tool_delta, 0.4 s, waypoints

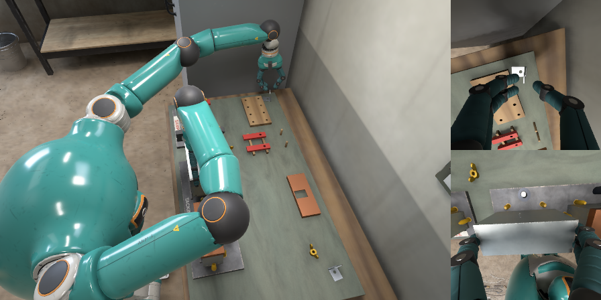R -77 704 510, 1 100 -1, 19 -1 -98, 126, tips 0 -80 142, 12 80 143, -12 80 143. L 192 768 931, 14 99 -3, 98 -15 -10, 22, tips 0 20 146, 12 -19 147, -12 -19 147. Base. Camera 854, 1 79 61, 100 -1 0

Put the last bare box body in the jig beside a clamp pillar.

R500500497t500526508i500479507m500476508 L500500499500500500501t500500500i500500500m500500500 B500500500
